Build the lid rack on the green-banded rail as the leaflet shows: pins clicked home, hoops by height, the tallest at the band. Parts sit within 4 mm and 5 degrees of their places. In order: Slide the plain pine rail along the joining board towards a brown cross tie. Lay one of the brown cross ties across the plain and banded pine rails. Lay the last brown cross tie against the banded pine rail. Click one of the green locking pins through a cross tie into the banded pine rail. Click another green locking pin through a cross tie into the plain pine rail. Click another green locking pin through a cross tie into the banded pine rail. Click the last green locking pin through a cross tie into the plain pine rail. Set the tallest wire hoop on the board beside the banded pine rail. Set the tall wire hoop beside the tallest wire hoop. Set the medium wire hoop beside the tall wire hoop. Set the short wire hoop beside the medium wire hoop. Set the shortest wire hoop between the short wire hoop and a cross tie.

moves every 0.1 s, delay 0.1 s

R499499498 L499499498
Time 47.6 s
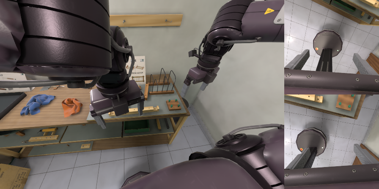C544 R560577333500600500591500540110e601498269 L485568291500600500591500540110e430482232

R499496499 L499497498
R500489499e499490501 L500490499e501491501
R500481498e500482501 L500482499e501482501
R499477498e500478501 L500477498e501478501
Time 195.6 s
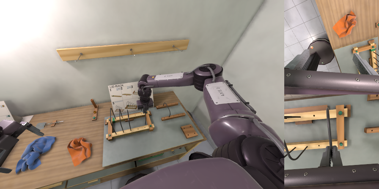C544 R502654355500600500597500525005e564554329 L392599274500600500516500599110e382519201

R475512489
R490513495
R499507498
R502502499
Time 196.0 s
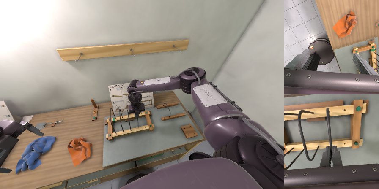C544 R490660351500600500597500525005e554558330 L393600274500600500516500599110e382519201

hold
hold
hold
hold
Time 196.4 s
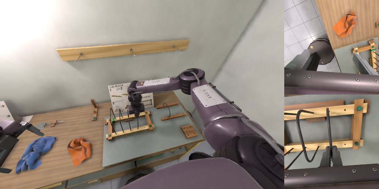C544 R490660350500600500597500525005e553559330 L392599274500600500516500599110e382519201

R502499500
hold
hold
hold
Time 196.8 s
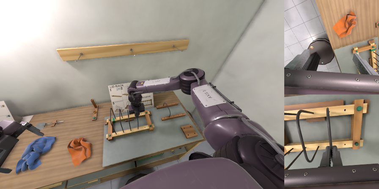C544 R490660351500600500597500525005e554559330 L392599274500600500516500599110e382519201

R501504500500501500500e494499500
R501508499500502500500e493503500
R501509499e494506500
R502509499
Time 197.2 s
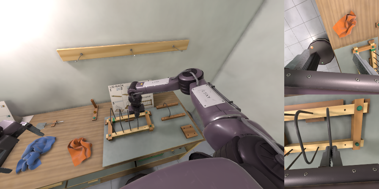C544 R490663351500600500597500523005e552559330 L392600274500600500516500599110e382519202

hold
hold
hold
hold
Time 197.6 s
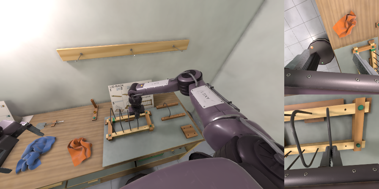C544 R490665351500600500597500523005e552560330 L392599274500600500516500599110e382519201

R500504499
R499509499
R498510498
R498508498
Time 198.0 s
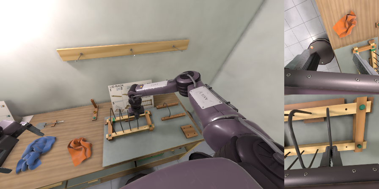C544 R489668351500600500597499523005e551561330 L392599274500600500516500599110e382519201

R500505499
R501501499500500500523
hold
hold
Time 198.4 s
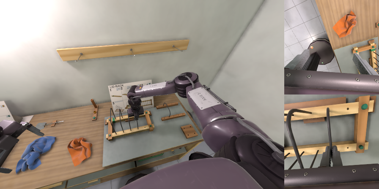C544 R489669351501600500597499523005e550563329 L392600274500600500516500599110e382519201

hold
hold
hold
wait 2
R501488500
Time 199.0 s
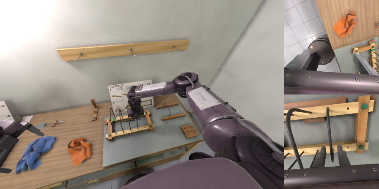C544 R489670350501600500597499523028e550563329 L392600274500600500516500599110e382519201

R504478501
R518476506
R534481513e526487500
R547489519e533488497
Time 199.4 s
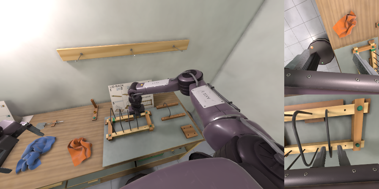C544 R492663352501600501597499523028e555559330 L393600274500600500516500599110e382519201

R554496521e534491495
R556499522
R555500522500499500500
R555500522
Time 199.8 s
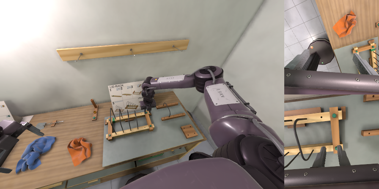C544 R513660361500600500597500523028e570555328 L392599274500600500516500599110e381519201

R555499522
R555499522500500500500e518496493
R555499522e514496494
R555499523e510498495
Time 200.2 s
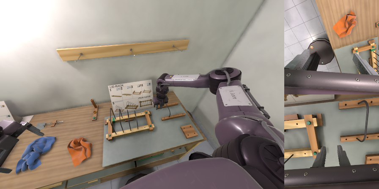C544 R537660372500600500597500524028e582554324 L392599274500600500516500599110e381519201

R552502521
R538512515
R523524508500499500500
R510524503
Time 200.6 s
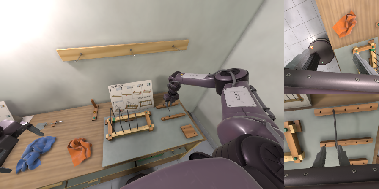C544 R558662381500600500597500524028e585555322 L392599274500600500516500599110e381519202

R502518500
R499509498
hold
hold
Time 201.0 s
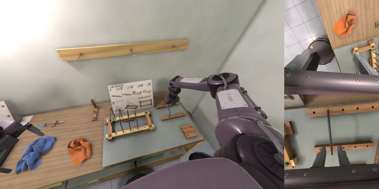C544 R561671382500600500597500525028e583559323 L392599274500600500516500599110e381519201

hold
hold
hold
R499499499
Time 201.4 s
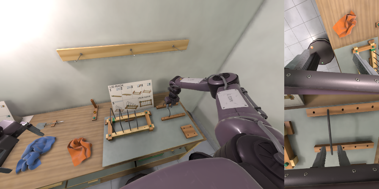C544 R561671382500600500597500525028e583559323 L392599274500600500516500599110e381519201

hold
hold
hold
R500505498
R500511498
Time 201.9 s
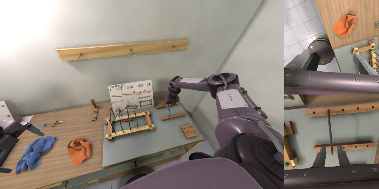C544 R561671382500600500597500525028e583559323 L392599274500600500516500599110e381519201

R500513498
R500513499
R499511499
R500509498500500500472
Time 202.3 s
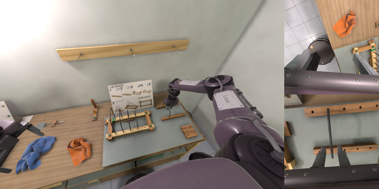C544 R561676382500600500597500525028e580563323 L392599274500600500516500599110e381519201

R500505498
hold
hold
hold
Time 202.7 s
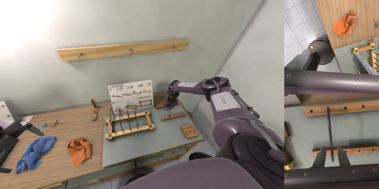C544 R561679382500600500597500525022e579565324 L392599274500600500516500599110e381519201

hold
R501497499
R501491499
R500482499
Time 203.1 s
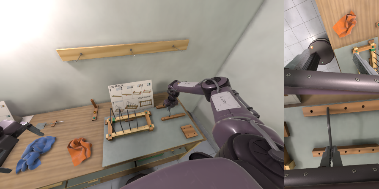C544 R561679382500600500597500525005e579565324 L392599274500600500516500599110e381519201

R500473499
R497469497e507480499
R479475488e503484501
R460483480
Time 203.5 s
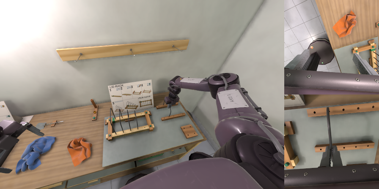C544 R560669382500600500597500525005e583558323 L392599274500600500516500599110e381519201

R450491475500500499500
R446496474
R445499473e481503508
R446500473e477503509
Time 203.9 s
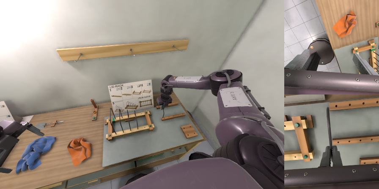C544 R540664372501600500597499525005e582556324 L392599274500600500516500599110e381519202

R447499473e473504510
R448499473e471504509
R452500476e470506508
R459501480e472507506
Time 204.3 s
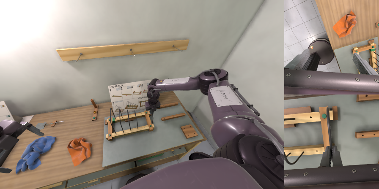C544 R517664360500600500597500525005e571557327 L392599274500600500516500599110e381519201

R474506487500500501500e479505504
R489510493e486506502
R498507497
R501502499
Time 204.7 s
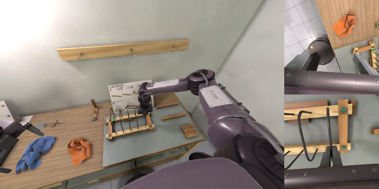C544 R505667354500600500597500525005e564560329 L393600274500600500516500599110e382519202

hold
hold
hold
hold
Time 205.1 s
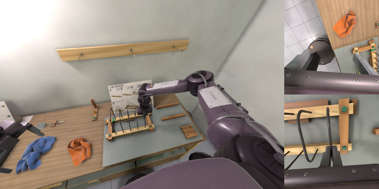C544 R504668354500600500597500525005e563561329 L392600274500600500516500599110e381519201

hold
R502499500
hold
hold
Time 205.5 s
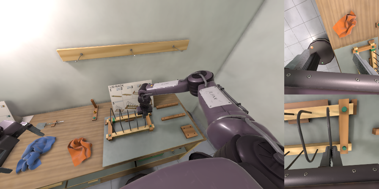C544 R504668354500600500597500525005e563561329 L392600274500600500516500599110e382519201

hold
R500504499500501500500
R499509498500502500500
R499510498
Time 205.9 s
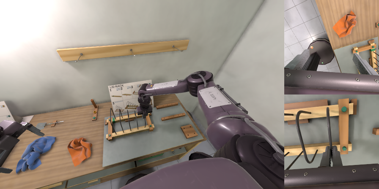C544 R504670354500600500597500524005e563561329 L392600274500600500516500599110e382519202

R501508499
R501504499
R501501499
hold
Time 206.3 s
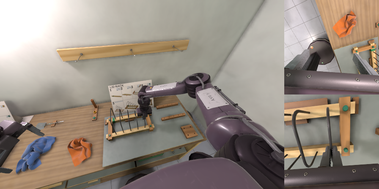C544 R504673354500600500597500523005e561563329 L392600274500600500516500599110e382519201

hold
R501504499
R500508499
R500510499
R499508499
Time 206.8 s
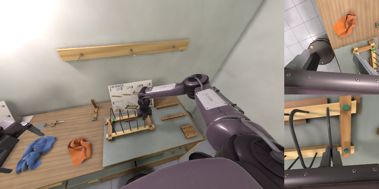C544 R504676354500600500597500523005e561564329 L392600274500600500516500599110e382519202

R499505499
R500501499500500500523
hold
hold
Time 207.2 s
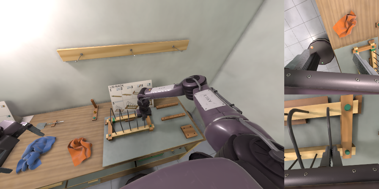C544 R503677354501600500597500524005e559566329 L392600274500600500516500599110e382519202

hold
hold
hold
hold
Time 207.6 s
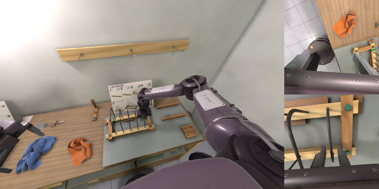C544 R503678354500600500597500523028e559566328 L392600274500600500516500599110e382519201

hold
hold
R501488499
R502476498
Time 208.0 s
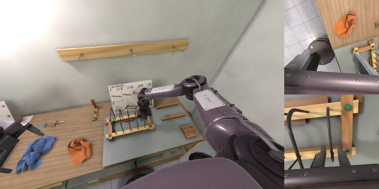C544 R503677354501600500597500523028e559566329 L392600274500600500516500599110e382519202

R504467490e513482501
R506462479e519479499
R509462466e525482496
R511466457e524485495
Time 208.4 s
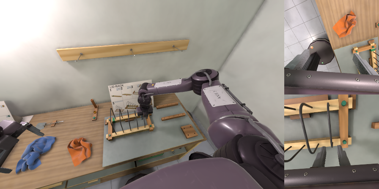C544 R505662348500600500597500523028e566559328 L392600274500600500516500599110e382519201

R511470457500500500500e521488494 Le501499503
R510474462e516491495
R507481472
R505488482
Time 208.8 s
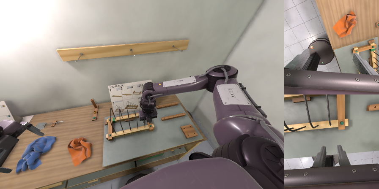C544 R509649331500600501597500524028e577553326 L392600274500600500516500599110e382519202

R503494491
hold
hold
hold
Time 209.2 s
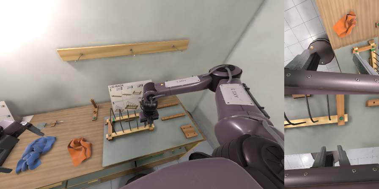C544 R510647328500600500597500523028e579552325 L392600274500600500516500599110e382519202

hold
hold
hold
hold
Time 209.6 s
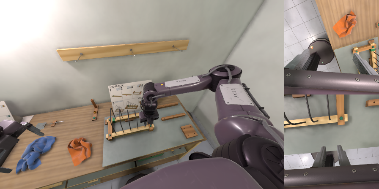C544 R510647328500600500597500523028e579552325 L392600274500600500516500599110e382519202

hold
hold
hold
hold
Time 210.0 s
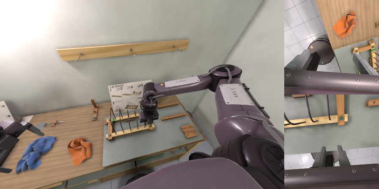C544 R510647328500600500597500523028e579552325 L392600274500600500516500599110e382519202

done
